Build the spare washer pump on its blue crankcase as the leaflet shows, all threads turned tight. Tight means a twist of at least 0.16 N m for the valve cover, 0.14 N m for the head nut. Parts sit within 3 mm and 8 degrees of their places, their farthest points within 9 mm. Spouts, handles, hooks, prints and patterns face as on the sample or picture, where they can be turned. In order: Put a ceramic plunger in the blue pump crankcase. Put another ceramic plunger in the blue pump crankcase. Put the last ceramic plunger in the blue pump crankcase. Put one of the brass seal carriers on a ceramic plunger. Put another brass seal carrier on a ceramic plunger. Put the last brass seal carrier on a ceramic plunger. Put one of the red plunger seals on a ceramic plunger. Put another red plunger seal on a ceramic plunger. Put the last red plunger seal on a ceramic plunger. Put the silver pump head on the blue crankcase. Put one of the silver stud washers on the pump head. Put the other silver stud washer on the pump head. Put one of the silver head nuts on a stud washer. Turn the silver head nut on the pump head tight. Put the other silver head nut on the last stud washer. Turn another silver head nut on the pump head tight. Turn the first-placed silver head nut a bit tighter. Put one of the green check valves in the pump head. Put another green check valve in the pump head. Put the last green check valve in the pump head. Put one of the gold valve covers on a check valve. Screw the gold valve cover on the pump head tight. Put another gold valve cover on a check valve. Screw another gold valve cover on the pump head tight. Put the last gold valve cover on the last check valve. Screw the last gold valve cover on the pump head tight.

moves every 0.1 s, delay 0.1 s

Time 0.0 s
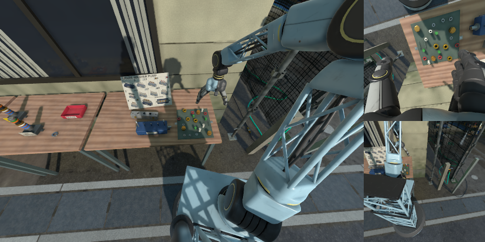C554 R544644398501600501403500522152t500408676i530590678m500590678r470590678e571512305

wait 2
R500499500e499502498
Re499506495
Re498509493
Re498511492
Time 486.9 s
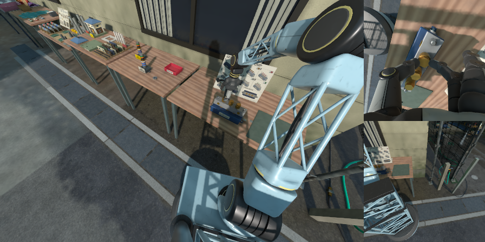C554 R577658422500600500537500593021t500477676i530600675m500521677r470608670e579526325

R499500501500550499500
R499500501500550499500
R499500501500549500500
R500500501500549500500
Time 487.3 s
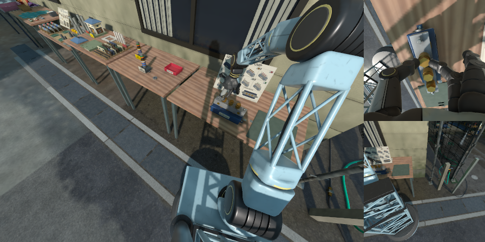C554 R577658422500600500588500547021t500477676i530600675m500521677r470608670e572524326

R500500501500546500500t500511496m500485495
R500500501500534499500t500503499m500496499
R500500501500520499500t500499500m500501500
R500500501500508500500
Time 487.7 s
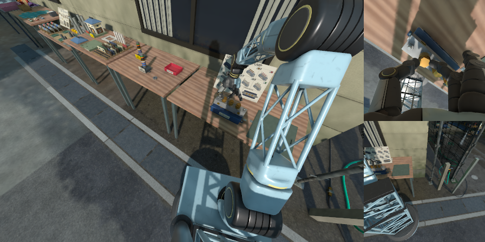C554 R577658422500600500600500499023t500476676i530600675m500522678r470608670e566524327

R500501501500502500500t500499500
Rt500499500m500500499
Rt500497500m500503500
Rt500494500i500509494m500505500r500506496
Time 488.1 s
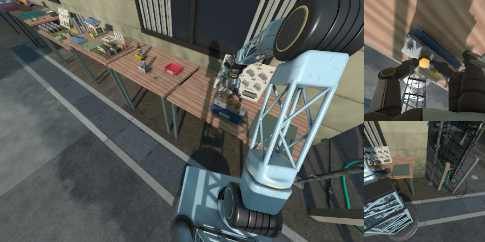C554 R577658422500600500600500497027t500474676i530600675m500524677r470608670e566524327

Ri500515491r500509494
Rt500497500i500516490r500512491
R500499500500496500500i500514490r500510491
R500498500500479500500r500508493e511500498
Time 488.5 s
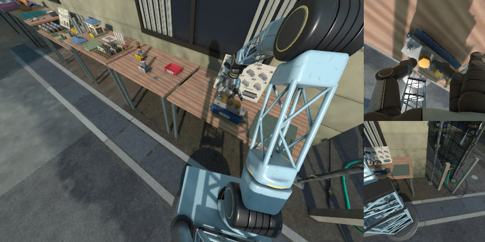C554 R577658422500600500600500499035t500469676i530617664m500528678r470618663e566524327

R500496500500462500500i500506495r500505496
R501496500500452501500i500505495r500503497
R500496500500451501500r500505496
R500497500500451501500i500503497
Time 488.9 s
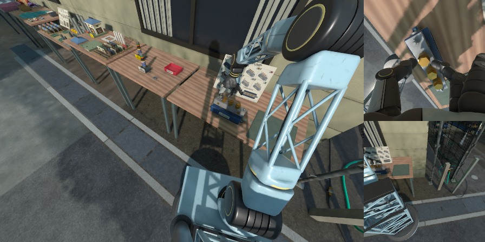C554 R577656422500600500578500562036t500469676i530620661m500528678r470623659e573524326

R499498500500451500500i500503497
R500501500500450500500i500503497
R500503500500449501500
R500505499500449501500i500503497e524507499
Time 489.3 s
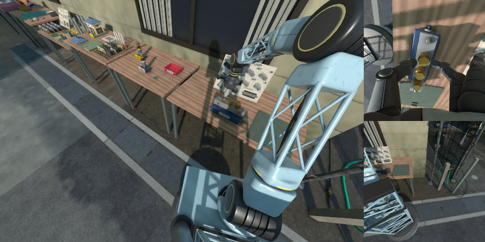C554 R577656422500600500527500596036t500469676i530619662m500528678r470624657e580525325

R500504500500449501500t500502500i500506495e524507499
R500503500500449500500t500505500m500496501e523507499
R500501500500450500500t500506500
R500501499500463501500t500505500m500495500
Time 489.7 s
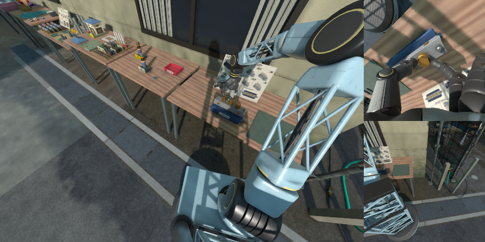C554 R577658422501600500457501590030t500473676i530623658m500526678r470624657e589528325

R500499500500479501500t500506500m500494500
Rt500501500m500494500
R500500500500500500500m500494500
R500501500500516500500t500514495i500499501m500480492r500498502
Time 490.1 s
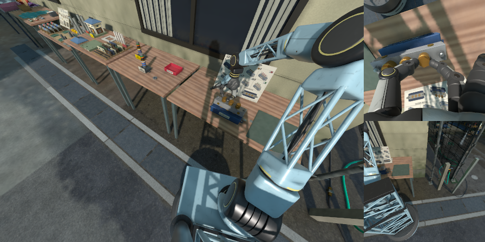C554 R577658422500600500443500582023t500474677i530624658m500521679r470624657e591529324

R500501500500536500500t500531485i500496503m500459476r500494505
R500500500500549499500t500544475i500492507m500443457r500493506
R500500500500552499500t500543475i500492506m500443457r500492506
R500500500500551500500t500543475i500492506m500442457r500492506
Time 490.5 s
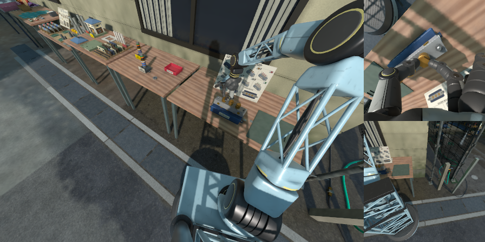C554 R577658422500600500496500600019t500477675i530618663m500520678r470618663e584527325

R500499500500550500500i500491506r500492506e483496502
R500499501500546499500r500492505
R500500501500541499500i500501500r500492505
R500500500500534499500i500503498r500492505
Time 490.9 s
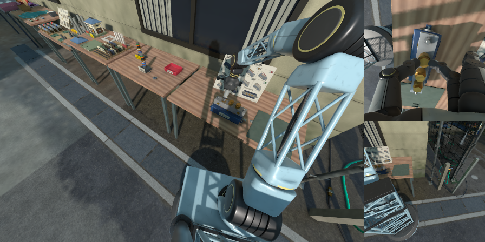C554 R577658422500600500557500582019t500477675i530605672m500520678r470607670e577525326

R500500500500527500500r500492505
R500500500500520500500i500500499r500493504
R500499501500516500500i500498501r500496502
R500500501500510500500i500496502m500442456
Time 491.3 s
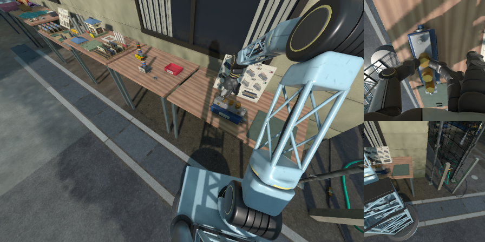C554 R577658422500600499580501560019t500478675i530606671m500520678r470599675e573525327

Ri500494503r500498501
hold
R500500500501501499500i500495503
Ri500495502r500499500
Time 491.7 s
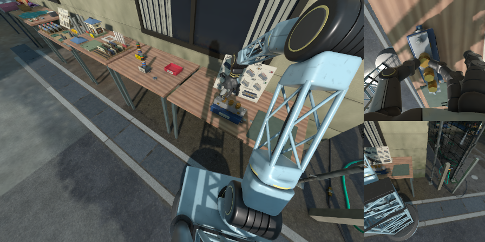C554 R577658422500600500582500557019t500478675i530600674m500520678r470598675e573525326

hold
Rt500528487i500499500m500457476
Rt500507498i500503499m500488496r500501500
R500499501t500499500m500500501
Rm500500499
R500497500m500499499
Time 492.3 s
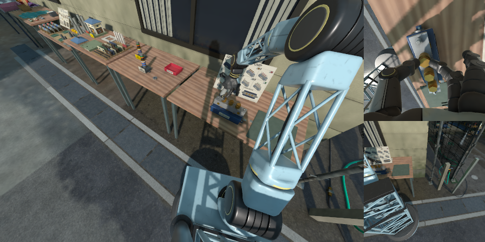C554 R577658422500600500582500557023t500476675i530600674m500522679r470598675e573524326

R500492500
R500483498t500498500m500501500
R499471494t500494500i500507496m500507500r500507496
R499460489t500489501i500515490m500511500r500515491
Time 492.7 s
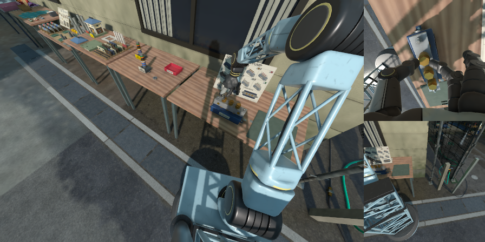C554 R577653421500600500582500557024t500475675i530600674m500522678r470598675e572522322

R498453484t500487501i500516490m500512500r500516490
R497452481t500486501i500516489m500512500r500515490
R497457482t500489500i500511492m500509500r500512490
R498467485t500494500i500506494m500506500r500509492
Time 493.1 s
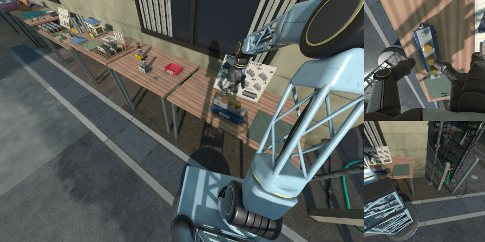C554 R576635415500600501582499557052t500462676i530619662m500536678r470617664e568514310

R498482489r500506495
R499493493i500503497r500504497
hold
hold
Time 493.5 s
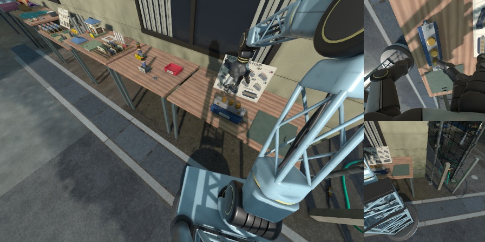C554 R575628411500600501582499557059t500458676i530624657m500540678r470625657e567511306

hold
hold
hold
hold
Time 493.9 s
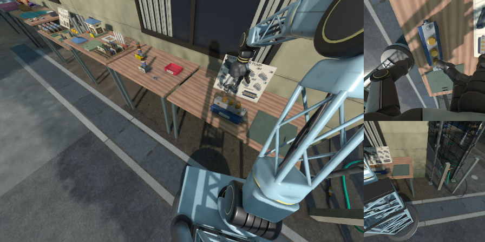C554 R575628411500600500582500557059t500458676i530625656m500540678r470625657e567511306

hold
hold
hold
hold
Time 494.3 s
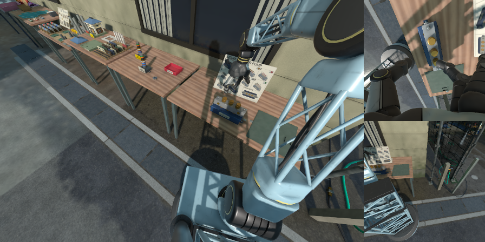C554 R575628411500600500582500557059t500458676i530625656m500540678r470625657e567511306

hold
hold
hold
hold
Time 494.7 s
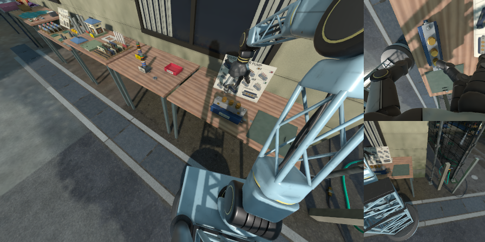C554 R575628411500600500582500557059t500458676i530625656m500540678r470625657e567511306

done
